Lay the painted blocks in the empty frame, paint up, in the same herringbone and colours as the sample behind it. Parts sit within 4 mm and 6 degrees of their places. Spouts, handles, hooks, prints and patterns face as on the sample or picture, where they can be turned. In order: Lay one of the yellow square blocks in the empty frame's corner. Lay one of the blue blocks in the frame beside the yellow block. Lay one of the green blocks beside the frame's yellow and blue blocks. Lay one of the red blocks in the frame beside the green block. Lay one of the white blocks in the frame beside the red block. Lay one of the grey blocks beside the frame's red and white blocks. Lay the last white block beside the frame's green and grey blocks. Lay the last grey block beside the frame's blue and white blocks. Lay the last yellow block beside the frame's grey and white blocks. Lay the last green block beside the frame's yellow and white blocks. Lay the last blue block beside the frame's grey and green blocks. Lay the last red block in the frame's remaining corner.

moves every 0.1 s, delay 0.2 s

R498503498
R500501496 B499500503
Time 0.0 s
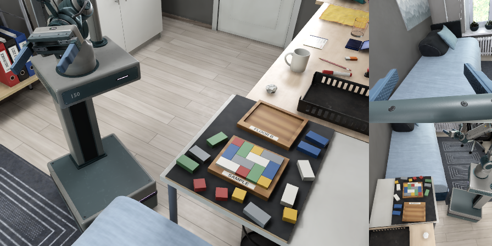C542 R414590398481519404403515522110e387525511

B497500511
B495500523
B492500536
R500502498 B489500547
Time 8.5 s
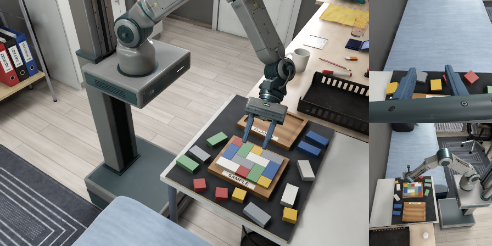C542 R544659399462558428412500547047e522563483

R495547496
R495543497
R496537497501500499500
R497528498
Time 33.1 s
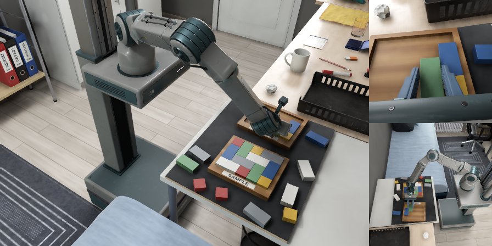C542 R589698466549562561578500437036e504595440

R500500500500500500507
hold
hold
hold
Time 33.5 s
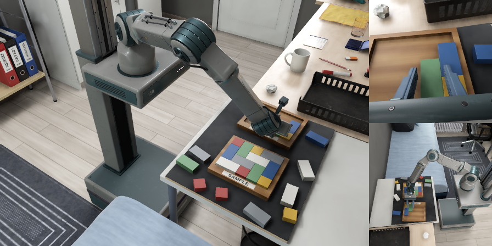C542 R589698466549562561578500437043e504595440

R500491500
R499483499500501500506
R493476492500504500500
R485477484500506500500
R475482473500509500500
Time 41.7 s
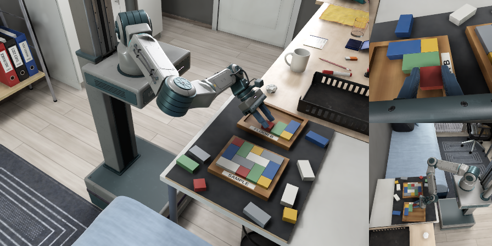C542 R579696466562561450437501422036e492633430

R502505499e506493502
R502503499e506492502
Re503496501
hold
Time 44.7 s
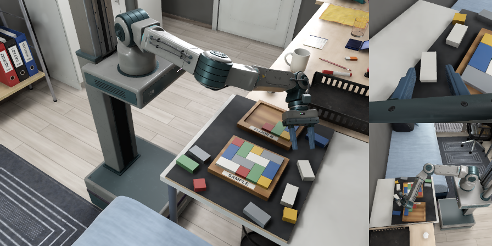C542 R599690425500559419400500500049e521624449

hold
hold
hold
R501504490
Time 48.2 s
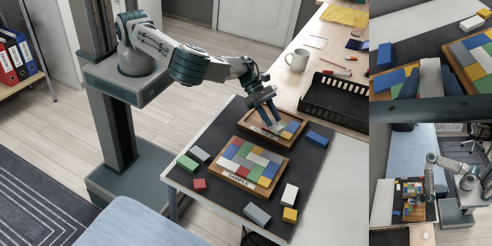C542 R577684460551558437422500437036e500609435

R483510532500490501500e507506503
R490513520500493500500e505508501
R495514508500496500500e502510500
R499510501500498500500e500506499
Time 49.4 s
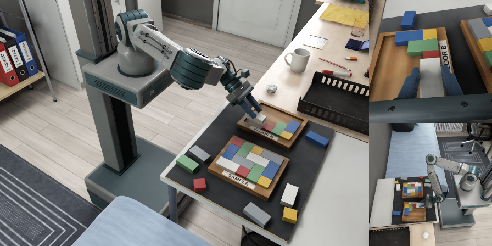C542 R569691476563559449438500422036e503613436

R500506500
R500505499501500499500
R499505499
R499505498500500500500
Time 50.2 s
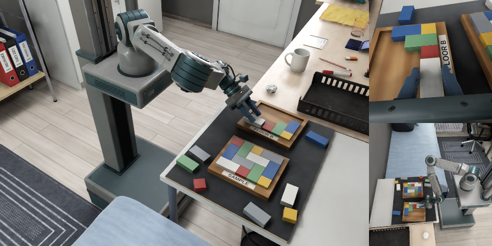C542 R568696475563559450438500422036e503616436

R502504499
hold
R501501500
hold
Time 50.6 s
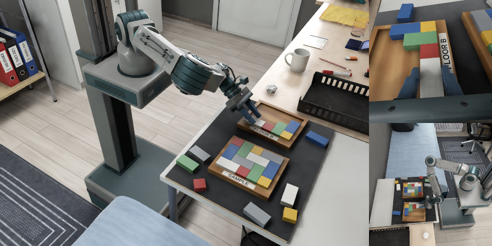C542 R569698475563559450438500422036e503618436

hold
R500501500500500500507
hold
R500500500
hold
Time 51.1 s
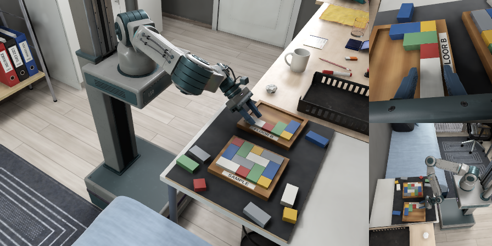C542 R569698475563559450438500422043e503618436

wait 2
R500491500
R499481498500500500506
R497474488500501500500e484478491
R494474475e472474486
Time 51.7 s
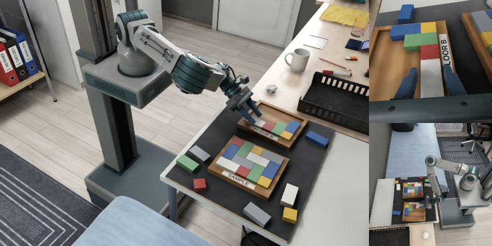C542 R569694475563559450438500422049e503615435

R491480460500502500500e462474483
R489488451e455474482
R488495446500502500500e453480484
R488499444500502500500e454484487
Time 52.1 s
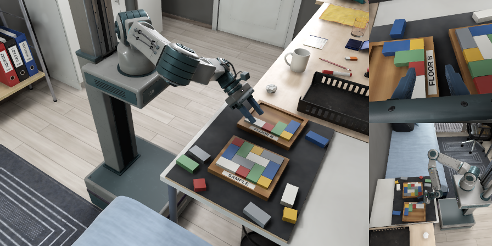C542 R565686461562559448436500423049e488605430

R488501445500503500500e456487489
R488500445e458487492
R487500445500503500500e463488495
R487500445500503500500e464489496
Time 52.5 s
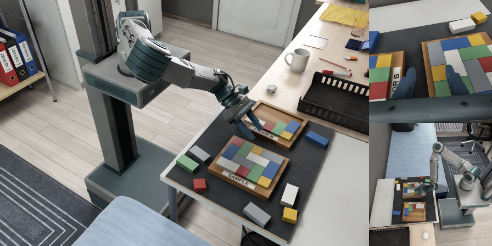C542 R560686439561559446434500425049e470599426

R488501445500503500500e467495497
R488500445500502500500e465501497
R488500445500502500500e469502498
R487500446500502500500e473502499
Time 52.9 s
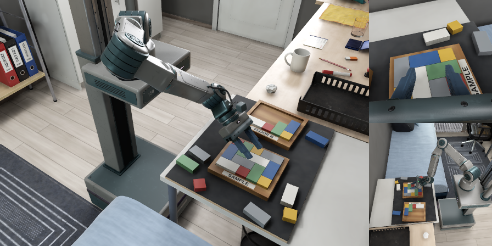C542 R554686416558559444431500428049e456596425

R488501446500502500500e480500500
R488502446500502500500e484501500
R490503449500502500500e490502500
R492506456e493506499
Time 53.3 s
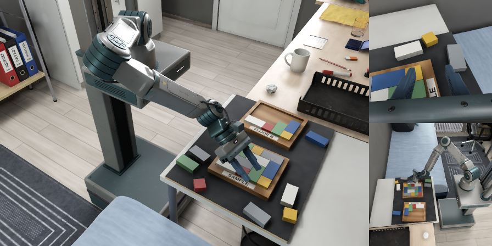C542 R548687394557559443429500430049e447597425

R498511469500501500500e497514497
R502513481e499519496
R503510492
hold
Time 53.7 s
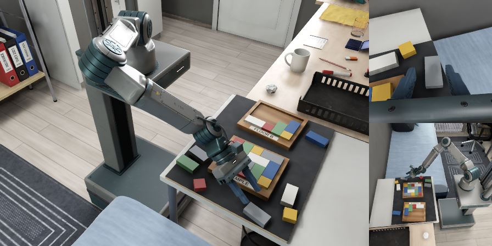C542 R546691380556560442428500431049e446602424

hold
hold
R505504495
R510509490
R512515489
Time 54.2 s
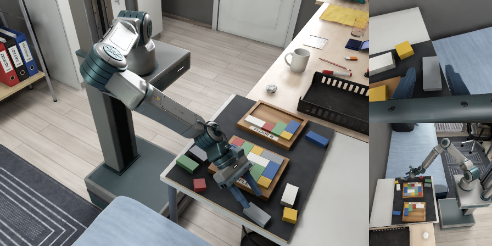C542 R546692379556559442428500431049e446603423

R509516491e504521497
R505515495e500525497
R501512497e495521498
hold
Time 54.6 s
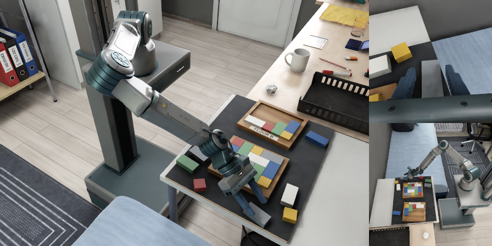C542 R550698375556560442428500431049e449611422

R500502500
hold
R501500500500500500484
hold
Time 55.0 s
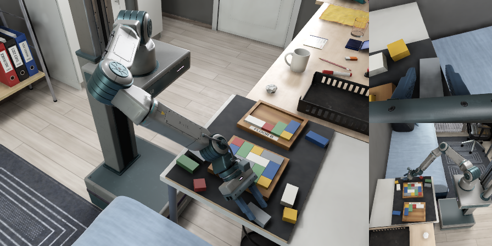C542 R550700375556559442428499431049e448614422

hold
hold
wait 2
R500491501
R500482501
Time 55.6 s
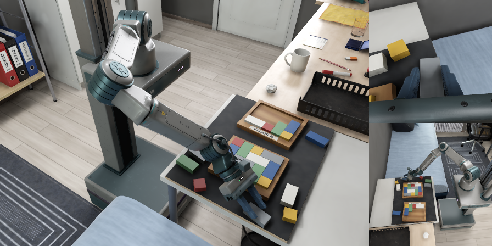C542 R551700375555559442428499431036e449614422

R501471504
R503467511
R507469525500499500500
R510477540e503481504
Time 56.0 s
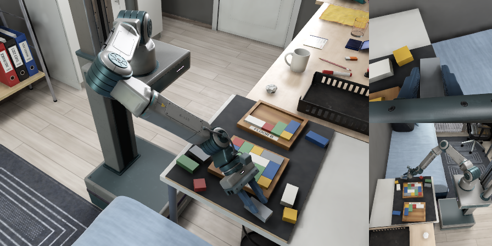C542 R551690376556559442428500431036e449604423

R513487549500498500500e506492502
R514494551e509498500
R514498551500498500500e516500500
R514501552501498500500e519503500
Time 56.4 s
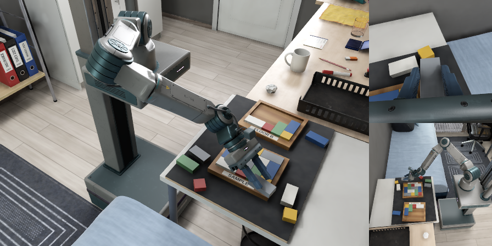C542 R556683394557559443429500429036e451599424

R514501552500498500500e521505500
R514501552500498500500e523507500
R514501552500498500500e526507501
R514501552500497500500e528507502
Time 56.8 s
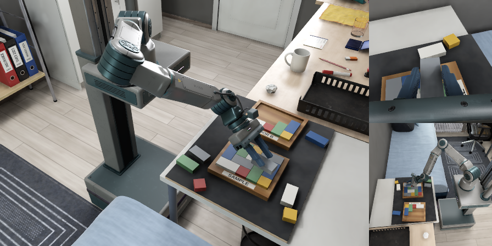C542 R563684415559559445431500427036e459601424

R513501552e532508504
R514501552500498500500e533509504
R514501552500498500500e537510507
R514501551500498500500e538510509
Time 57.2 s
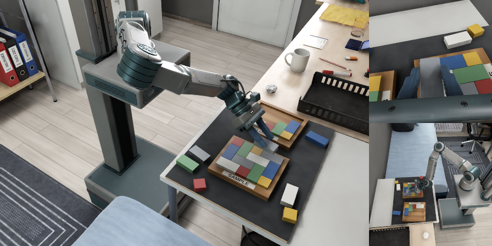C542 R569684436560559446434500425036e472605425

R513501551500498501500e540511512
R514501552500498501500e541513514
R514502552500498500500e543511517
R513503550e542512519
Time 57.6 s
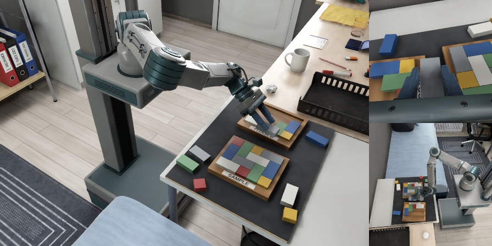C542 R575684457561559448436500423036e489609429

R511505544500499500500e537513519
R509508536500499500500e530515517
R506512522e519514511
R503513510
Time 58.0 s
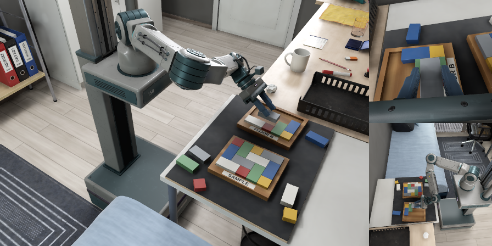C542 R581686475563559449437500422036e504615436

R500510502
hold
R500500500
hold
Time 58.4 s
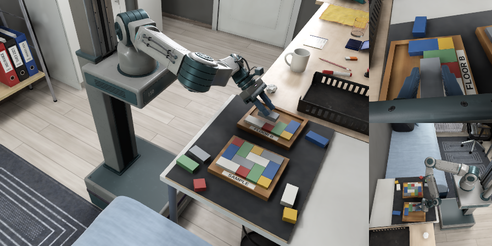C542 R582690478563559449437500422036e507618438

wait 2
R500501499
R500503499
R500505500
R500506500
R500506500
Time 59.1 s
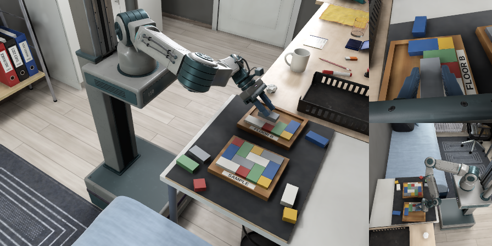C542 R582691477563559449437500422036e507618438

R500506500
R500506500
R500506500e499508500
R500506500e499507499
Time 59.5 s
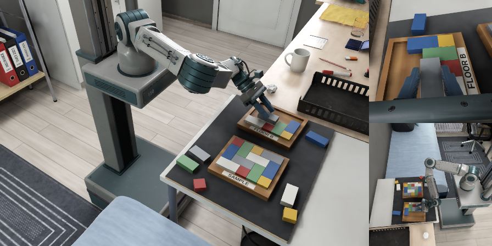C542 R582693478563559449437500422036e508620439

R500506499
R500505497
R500504496
R500502496
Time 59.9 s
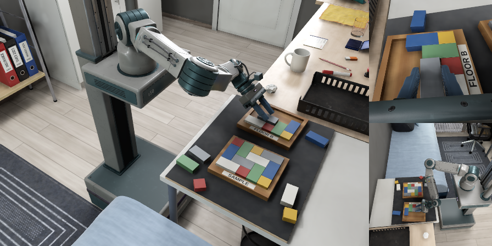C542 R582696477563559450437500422036e508622438

hold
hold
R500500499499500499507
hold
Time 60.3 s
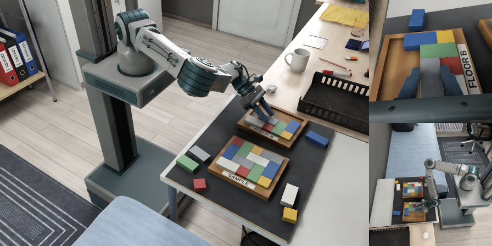C542 R582697476563559450437500422036e507622438

hold
hold
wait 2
R500491501
R500482498500499500535
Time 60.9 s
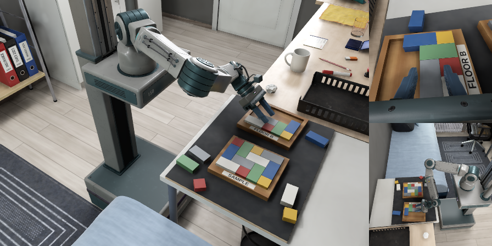C542 R582697476563558449437500422043e507622438

R499476488e485480489
R497478475e475481484
R496484461500499500500e465478479
R496490452500497500500e458481479
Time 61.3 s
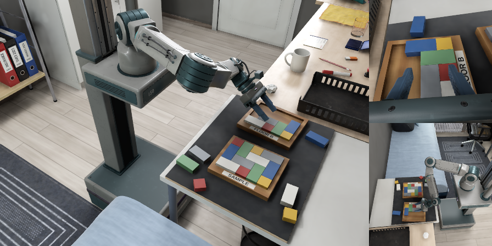C542 R582690473564558450438500421078e502615435

R495495446500497500500e457482481
R495499446500497500500e457487483
R495500446500497499500e460488487
R495501447500497499500e460490488
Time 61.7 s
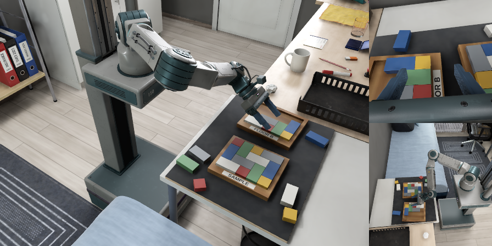C542 R579686454565558452441500420078e485608428

R495500446500497500500e464491491
R495500447500497500500
R495501447500497499500
R495501447500497499500
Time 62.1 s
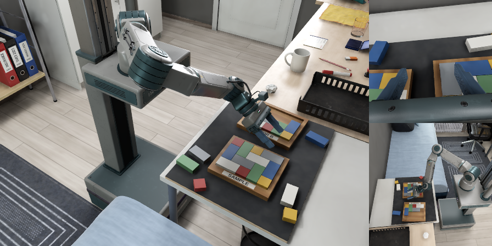C542 R576686432567558454444500417078e470604424

R495500446500497500500e477498497
R496501448500497500500e482500498
R497504452e485508497
R499506459500498500500e486517496
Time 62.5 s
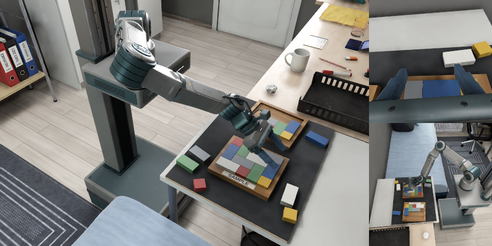C542 R574687410569558457448500415078e461603423

R502510472e491524496
R503513483e496525497
R504510494
hold
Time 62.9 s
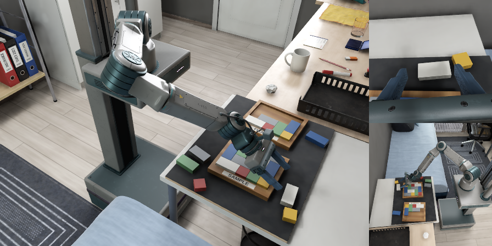C542 R573690395570558459450500413078e458611422

hold
hold
R508504497500499499500e502512499
R515510493e506521498
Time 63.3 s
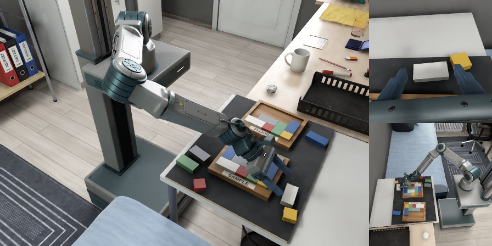C542 R573692394570558459450500414078e458613422

R516515492500499500500e510526500
R513517495e508526501
R507513496e504520501
R503511498
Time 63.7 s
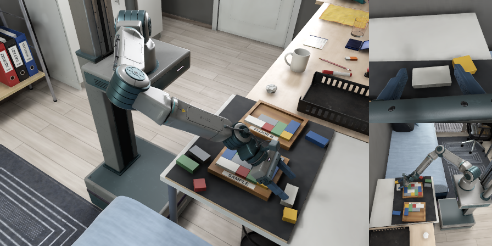C542 R579697392571558460451500413078e461622422

R501508500
hold
hold
R500499500500500500493
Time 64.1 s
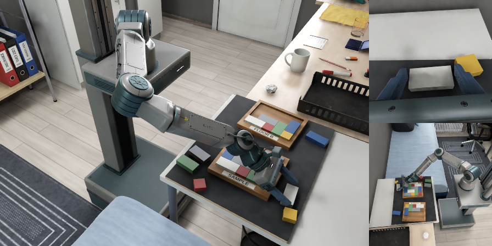C542 R580700391571558460451500413078e462625422

hold
R500500500
hold
hold
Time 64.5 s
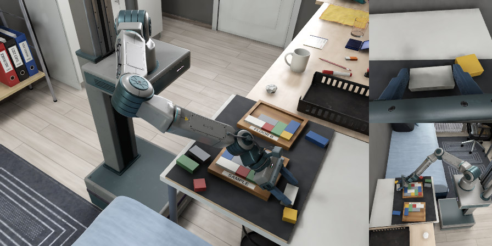C542 R580700391571558460451500413074e462625422

R500500500500500500497
R500500500500500500497
R500500500500500500497
R500500500500500500497
R500498500500500500497
R500491500500500500497
R500482501500499500497
R500471505500496500497
R502465512500492500497
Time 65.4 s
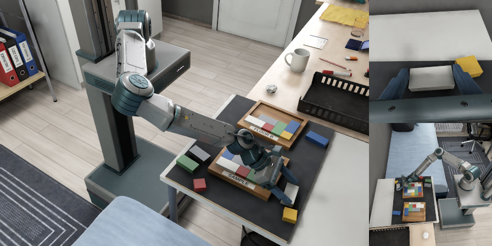C542 R580697391571558460451500413074e462622422

R504468527500488500497e494472501
R506478541500484500497e493482501
R506488548500481500500e496489501
R507493546500480499497e500490501
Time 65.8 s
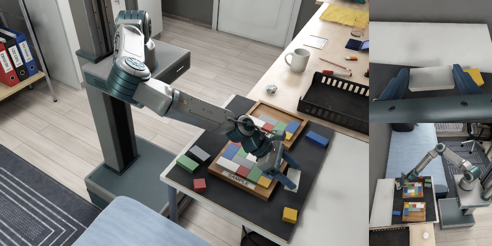C542 R582685401576558472466500406074e460611422

R506498544500480500497e503493501
R506500542500480500500
R506501541500480500500
R506500540500481500497
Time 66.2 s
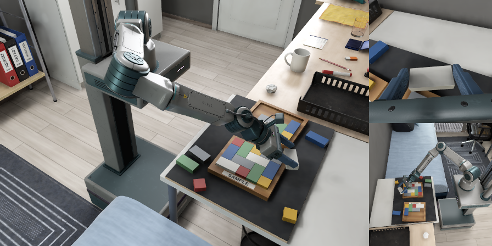C542 R585684419581558494493500400074e461607423

R505500539500481500497
R505500539501480500497
R505500539501480500497
R505500539500481500497e530480513
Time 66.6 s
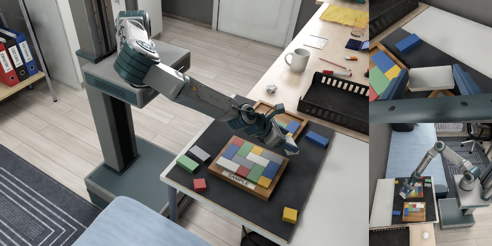C542 R587684435580558517520500402074e470599425

R505500540500481500497e530485513
R506500540500480500500e530487514
R505501542500480500497e531489515
R505501544500481500500e534489518
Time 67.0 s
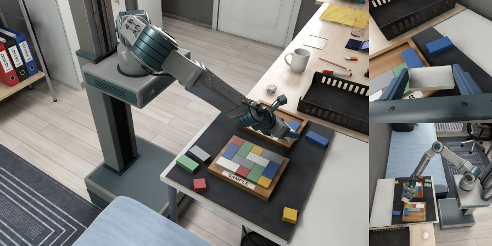C542 R590684451572558538546500411074e482593430

R506501547500481500500
R507502548500481500500e535495520
R505505545500484500500e533497520
R504507539500488500500
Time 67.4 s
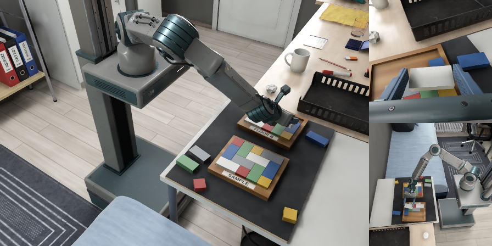C542 R593685470559558556569500427074e496589437

R503511525500492500500
R501513511500494500500
R500510502
hold
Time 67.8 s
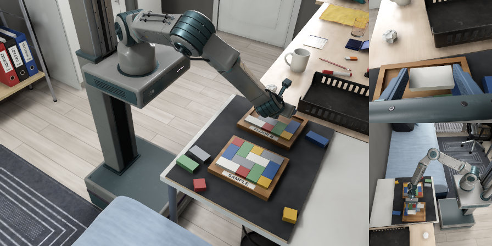C542 R595689481551558564578500437074e504591442

hold
hold
R500501500
R499503500
R498505500
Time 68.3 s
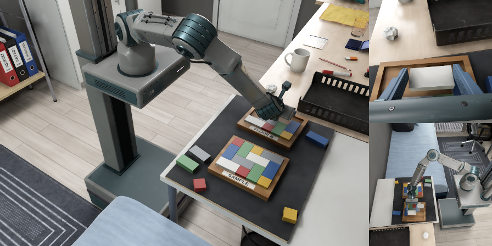C542 R595690481551558564578500438074e505592441

R498506500499500500500
R498506500
R499506500
R499506500
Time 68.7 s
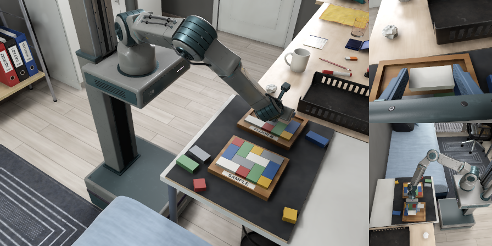C542 R594692481551558564578500438074e505594441

R500506500
R500506500
R500506499
R500506499
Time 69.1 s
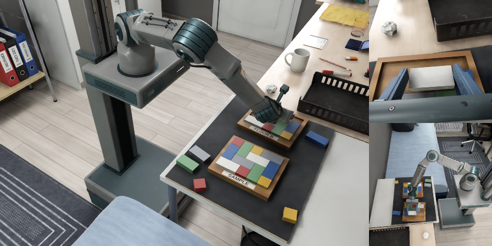C542 R594694481551558564578500438074e505596441

R500505498
R500504497
R500503496
hold
